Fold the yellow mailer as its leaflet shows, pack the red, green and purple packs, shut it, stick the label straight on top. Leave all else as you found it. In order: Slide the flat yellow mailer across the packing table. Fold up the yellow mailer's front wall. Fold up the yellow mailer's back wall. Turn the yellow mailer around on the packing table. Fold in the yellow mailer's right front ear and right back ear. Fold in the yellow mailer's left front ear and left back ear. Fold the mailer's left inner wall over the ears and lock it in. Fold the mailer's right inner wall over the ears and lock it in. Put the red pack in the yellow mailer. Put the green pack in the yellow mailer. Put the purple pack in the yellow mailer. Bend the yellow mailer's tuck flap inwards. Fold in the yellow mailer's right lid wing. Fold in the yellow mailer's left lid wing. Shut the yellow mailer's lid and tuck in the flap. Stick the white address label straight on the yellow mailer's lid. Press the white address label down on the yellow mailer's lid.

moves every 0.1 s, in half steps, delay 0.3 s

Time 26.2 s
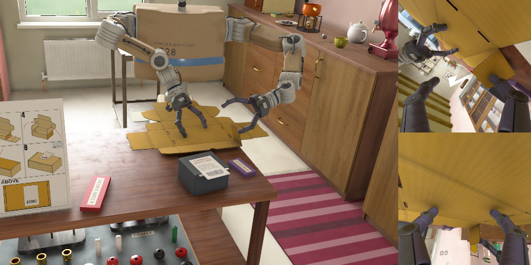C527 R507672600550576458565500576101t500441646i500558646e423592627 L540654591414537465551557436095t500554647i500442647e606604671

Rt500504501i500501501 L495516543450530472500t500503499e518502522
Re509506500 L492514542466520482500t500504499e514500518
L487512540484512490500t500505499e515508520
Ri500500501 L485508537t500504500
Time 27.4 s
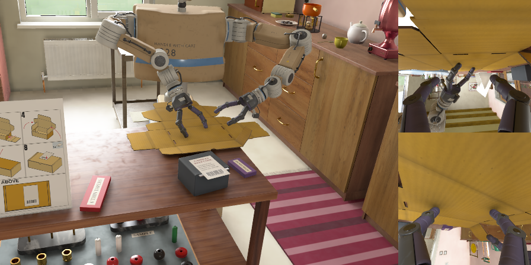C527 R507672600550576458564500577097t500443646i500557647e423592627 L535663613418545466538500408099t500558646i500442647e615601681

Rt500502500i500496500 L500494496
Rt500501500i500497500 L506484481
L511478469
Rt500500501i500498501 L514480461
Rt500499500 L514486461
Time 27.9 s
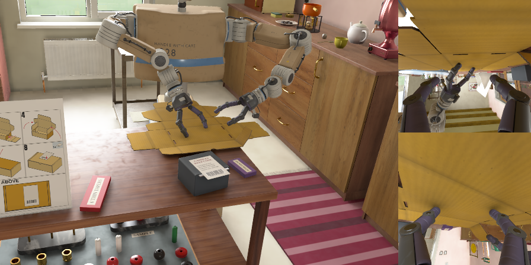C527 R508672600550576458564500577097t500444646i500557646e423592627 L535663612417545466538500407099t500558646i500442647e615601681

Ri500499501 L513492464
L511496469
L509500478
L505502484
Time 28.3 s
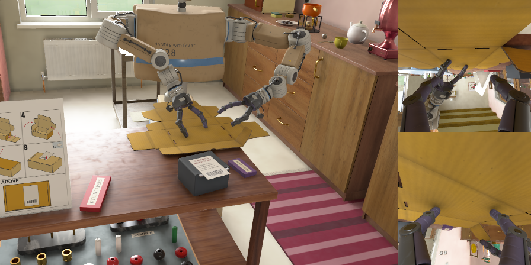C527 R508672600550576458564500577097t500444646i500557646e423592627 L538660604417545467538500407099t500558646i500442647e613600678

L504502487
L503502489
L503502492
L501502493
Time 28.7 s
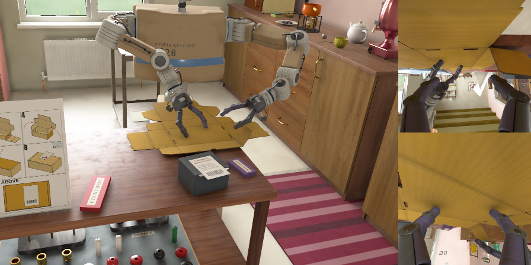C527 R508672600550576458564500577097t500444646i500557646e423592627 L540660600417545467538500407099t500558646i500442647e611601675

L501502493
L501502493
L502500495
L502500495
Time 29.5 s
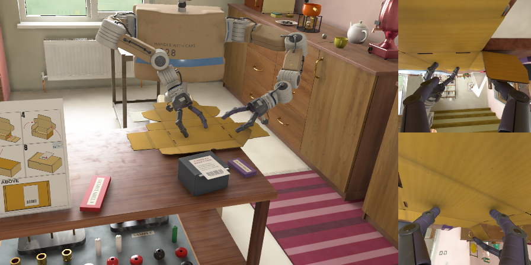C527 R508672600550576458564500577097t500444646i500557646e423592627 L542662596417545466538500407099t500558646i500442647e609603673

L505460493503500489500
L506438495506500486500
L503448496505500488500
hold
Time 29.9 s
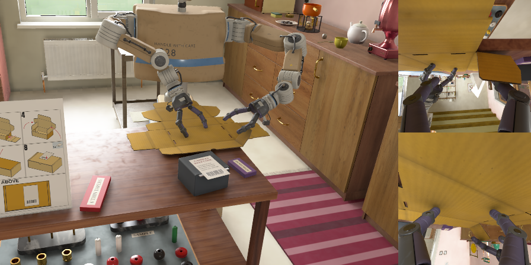C527 R508672600550576458564500577097t500444646i500557646e423592627 L543661594418547467538500407099t500558646i500442647e608603672

hold
hold
hold
hold
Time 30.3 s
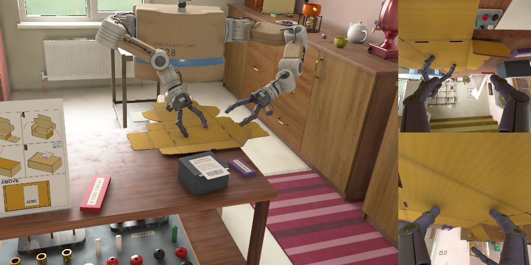C527 R507672600550576458564500577097t500444646i500557646e423592627 L544654593422553468538500407099t500558646i500442647e607595672

R493512504 L543486523513478511500
R493510504 L589474542528456524500e565500583
R496508505 L601474547534448532500
R498508505501498502500 L574484534535452534500
R499508503501494502500 L549496517537458537500
R502508504501492502500 L534502505534462541500
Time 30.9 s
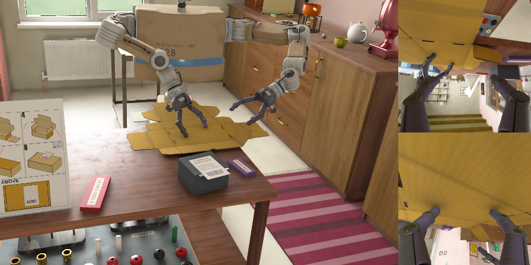C527 R507672600550576458564500577097t500444646i500557646e423592627 L552652597423550461551511414099t500558646i500442647e614595680

R504508503499492503500 L531510495535464545500
R506508504499490503500 L528514488535466550500
R506508504501490502500 L523516484535468551500
R505508504501492502500 L517520480536470553500
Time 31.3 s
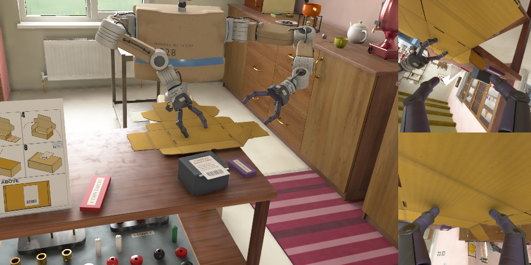C527 R508672600551576460562499578097t500442646i500556647e423592627 L565650600425542449566546441099t500558646i500442647e621600692

R505508504499492503500 L510526475535472554500
R504508503499492503500i500501500 L501534472534474552500
R504508503499492503500 L492548466533474555500
R502508504499492503500 L484552465529476552500
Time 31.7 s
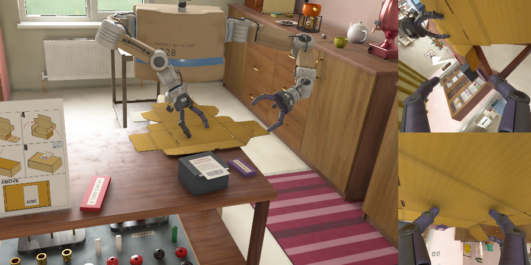C527 R510672600553576463558499581098t500442646i500556647e423592627 L570653597425531442556576468099t500558646i500442647e621609694

L486540478520484535500
L492514493507492514500
hold
hold
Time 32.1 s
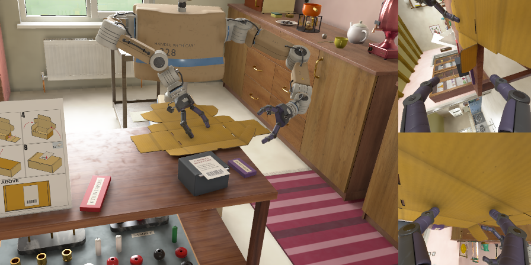C527 R511672600555576465554500584098t500442646i500557646e423592627 L570663590427516433522598500099t500558646i500442647e616622689

R497510504 L495454512507508492500
R497512504 L490416521513516486500e528416501
R496514505 L488402520516516483500
R496516505 L484416513518510482500
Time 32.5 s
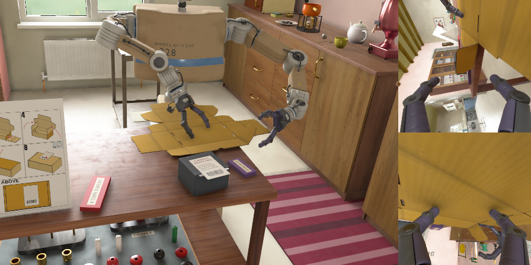C527 R511672600555576466553500585098t500442646i500557646e423592627 L569665588428514431515599504099t500558646i500442647e615625689

L468434499518506482500
R495518503 L451452487514504484500
L446478478508502489500
L458504479
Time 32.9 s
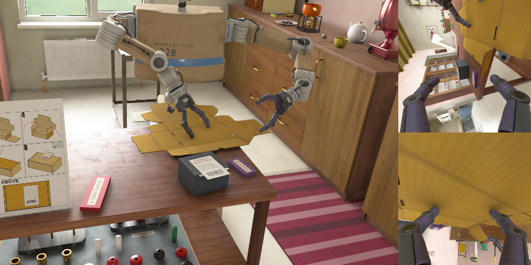C527 R512672600556576466553500585098t500442646i500557646e423593627 L567649592425528440526596512099t500558646i500442647e620609691

L480522488
L504532500
L521538505
L522542504
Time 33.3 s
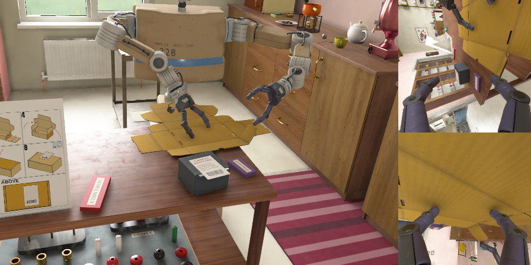C527 R512672600556576466553500585098t500442646i500557646e423593627 L558644588427538443534593518099t500558646i500442647e617604685

L520542503
L514540502
L506540499
L503540496
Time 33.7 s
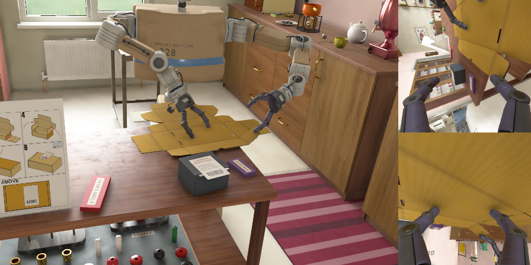C527 R512672600556576466553500585098t500442646i500557646e423593627 L560652588427537443533593518099t500558646i500442647e617607684

L500528496t500501500
L499510498
L498498501t500501499
L500488504
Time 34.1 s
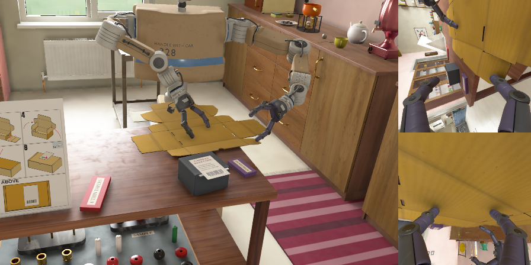C527 R512672600556576466553500585098t500442646i500557646e423593627 L563661588427537443533593518099t500558646i500442647e615612683

L501474506
L503460510
L503454510t500500501
L504460512
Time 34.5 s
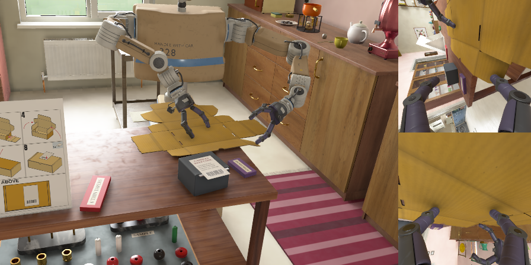C527 R512672600556576466553500585098t500442646i500557646e423593627 L563663588427537443533593518099t500558646i500442647e615613683

L517480516496500505500
L534500518490500512500
L542520517488502520500
L540530508485502523500
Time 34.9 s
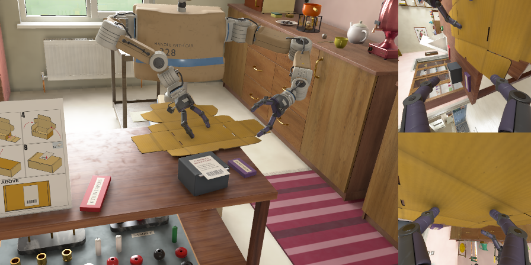C527 R512672600556576466553500585098t500442646i500557646e423593627 L564655589427537443533593518100t500559646i500442647e618609686

L533542494485504528500
L528550484486508530500
L518548486488506524500
L506526495493502513500
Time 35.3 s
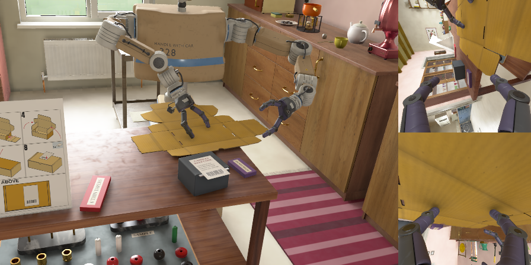C527 R512672600556576466553500585098t500442646i500557646e423593627 L572657592423524441523597510100t500559646i500442647e618616689

hold
hold
hold
L480502492501498506500
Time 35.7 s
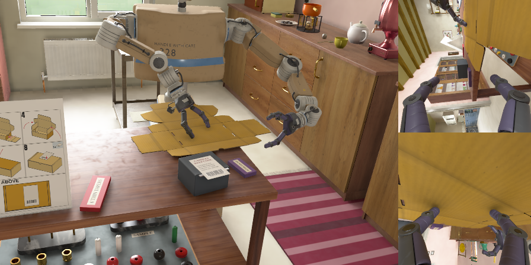C527 R512673600556576466553500585098t500442646i500557646e423593627 L576665590418508443508600503100t500559646i500442647e608631682

L461508482499496512500
L452510477497496511500
L454506476497498508500
L458502479498498505500
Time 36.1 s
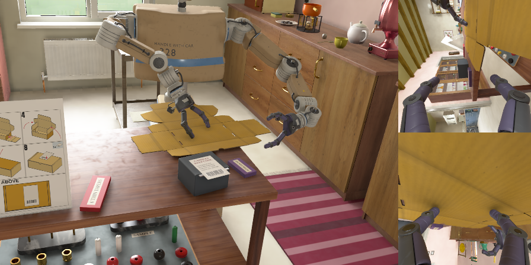C527 R512673600556576466553500585098t500442646i500557646e423593627 L575666589418506443505600502100t500559646i500442647e607632681

L459500481
L460500484501498502500
L460498484501500502500
L463498485
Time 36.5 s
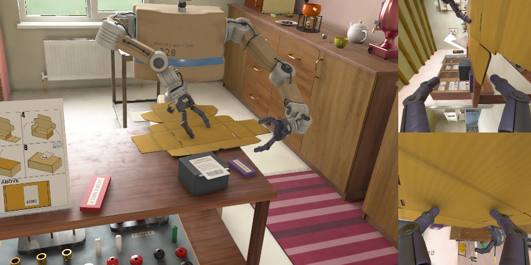C527 R512672600556576466553500585098t500442646i500557646e423593627 L566668584419499441499600501100t500559646i500442647e600637677

L469496487501500502500
L478498493
L492496497500500500500
hold
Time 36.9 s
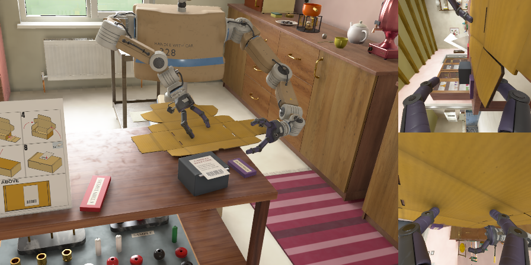C527 R512672600556576466553500585098t500442646i500557646e423593627 L558668580419498441497600501100t500559646i500442647e596638675

L499496503
L497496504
L496482505498500496500
L494468505495502494500
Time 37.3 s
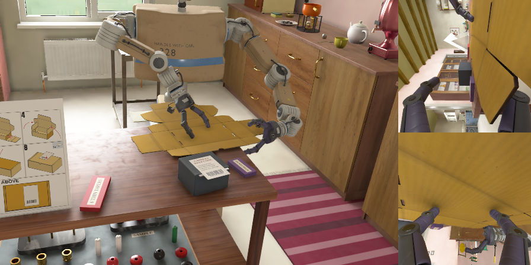C527 R512672600556576466553500585098t500442646i500557646e423593627 L556668579419498441497600501100t500559646i500442647e594638673

L494460505491504491500
L490460507486508485500
L483460515473516473500
L475460522460524462500
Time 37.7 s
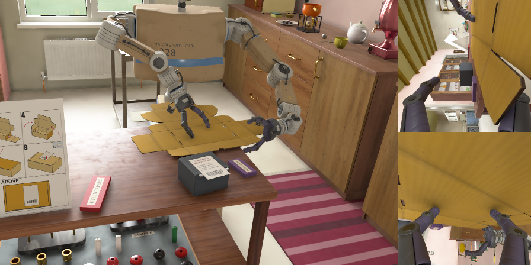C527 R512672600556576466553500585098t500442646i500557646e423593627 L555665579419499441499600500100t500559646i500442647e598636675

L469460527457526452500t500498500
R496518505 L464464530462526448500
L463470537463524445500t500494501e528402493
L467478542461522446500t500492501
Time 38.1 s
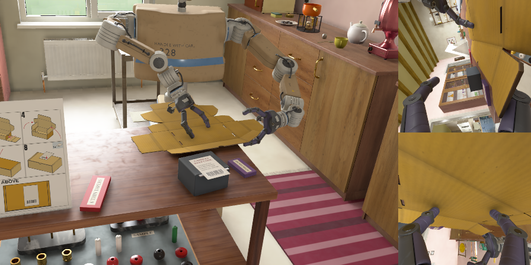C527 R512672600556576466553500585098t500442646i500557646e423593627 L553658582414504450515597481103t500562646i500442647e602629674

L473486543457520448500t500490501
L477496543454520450500t500490502
L481502541451522453500t500490502e513448511
L482506543449524454500t500490502e513468516
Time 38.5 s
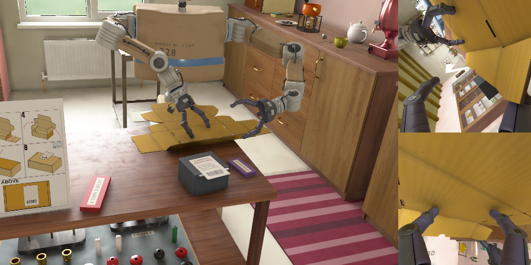C527 R512672600555576465553500585098t500442645i500557646e423593627 L546654589412524460543577453105t500564645i500442647e608611674

L487512545444528457500t500491501e515484520
L492516545444532461500e515496521
L492518545455528469500e515506520
L488514542472518481500e514510518
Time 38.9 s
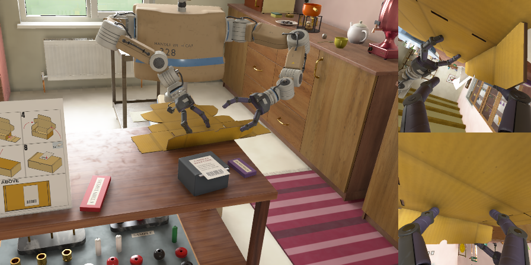C527 R512672600556576466553500585098t500442645i500557646e423593627 L543656598417540461554539425100t500559646i500442647e612600677

Re512506501 L483510540486510491500e510508515
L482508539e508506512
L483510536t500495501e505504509
L482516534
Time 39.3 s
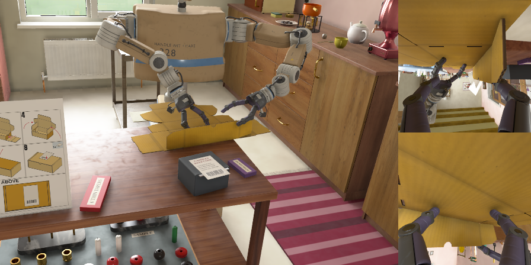C527 R512673600556576466552500585099t500443646i500558646e423593627 L542659606419545462544502410098t500557646i500442647e616600682

L485514523t500496500
L489514517
hold
hold
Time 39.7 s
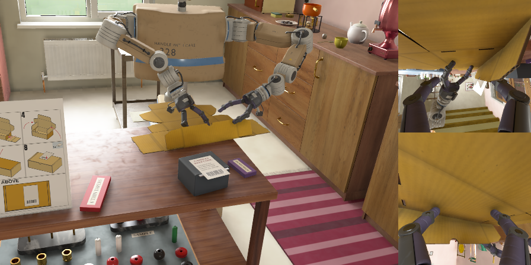C527 R512673601556576466552500585099t500443646i500559646e424592627 L539661613419545462543499410099t500558646i500442647e617600685

Lt500496501
L498500501
L505492488
L511482474
L515482463
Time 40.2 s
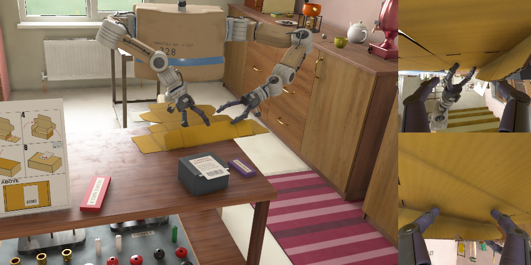C527 R512673601556576466552500585099t500443646i500559646e424592627 L538663615419545462542499409099t500558646i500442647e618601685

L516488460t500498500
L516494465
L513496469t500499500
L510500475t500501500
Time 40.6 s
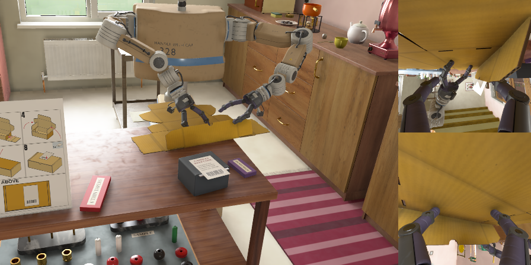C527 R512673601556576466552500585099t500443646i500559646e424592627 L540660610419545462542499409097t500556646i500442647e617600684

L508502480
L504502487t500501500
L503502489t500501500
L504502491
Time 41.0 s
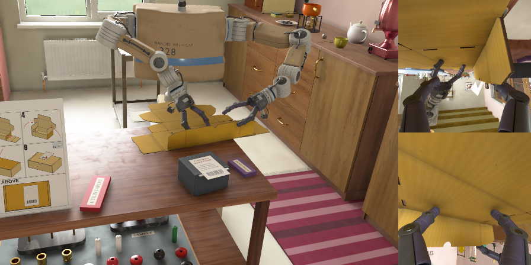C527 R512673601556576466552500585099t500443646i500559646e424592627 L543660603419545462542500409097t500556646i500442647e614601680

L503502492
L501502493t500501500
L501502493
L501502493
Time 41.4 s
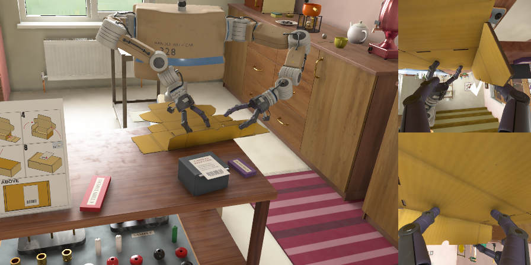C527 R512673601556576466552500585099t500443646i500559646e424592627 L544661601419545462542500409099t500558646i500442647e613601678

L502502495
L502504495
L503504492
L503500489
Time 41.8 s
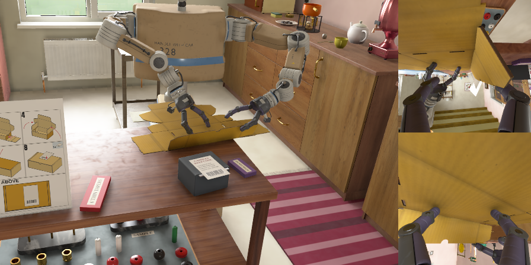C527 R512673601556576466552500585099t500443646i500559646e424592627 L545662599419545462542500409100t500559646i500442647e612602677

L503488489501500497500
L505460493503500489500
L506438495508500485500
L505450497505498488500
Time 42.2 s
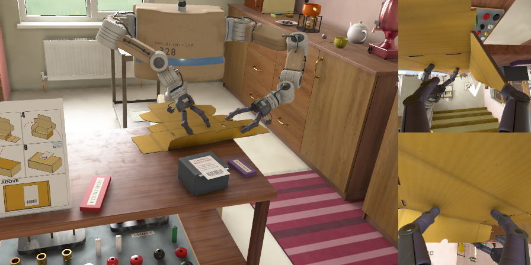C527 R512673601556576466552500585099t500443646i500559646e424592627 L546663597419545463542500409100t500559646i500442647e611603676

L500478500
hold
hold
hold
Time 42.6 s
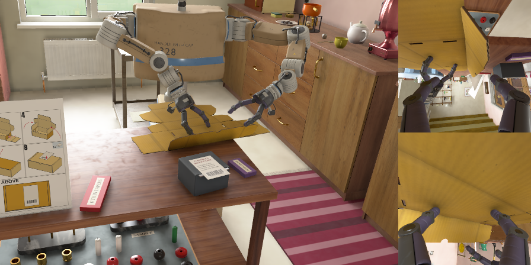C527 R512673600556576466552500585099t500443646i500559646e424592627 L547655596422552464542500409100t500559646i500442647e611595676

hold
L497498499
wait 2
L498498501
hold
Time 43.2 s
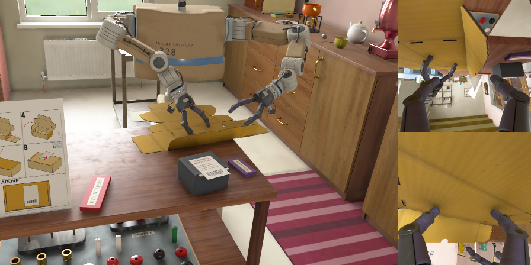C527 R512673600556576466552500585099t500443646i500559646e424592627 L547654595423553463543500410100t500559646i500442647e611595676

hold
R495494503 L495498507501500497500t500488500i500511500
R495472503 L491498514503500496500
R495462503500500500500 L489496519502500495500t500490500i500511500
R488468511498498496500t500499500i500501500 L488494520502498495500t500495500i500512500
R467480524495496491500i500501500 L488496520502498495500t500497500i500512500e498482501
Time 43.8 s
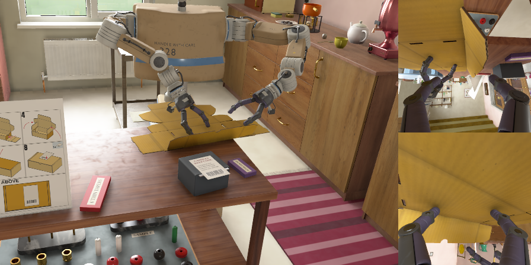C527 R511672600555577466552500585099t500443646i500558646e424592627 L547654596424554464543500410088t500552646i500448647e611595676

R447488536493492486500t500499500 L488498515503500496500t500496500i500512500e496486497
R424492548490486480500 L488498515503500496500t500493500i500512500
R409494556488484477500 L489498514503498496500t500491500i500512500
R396496565487482471500 L491496514t500489500i500512500
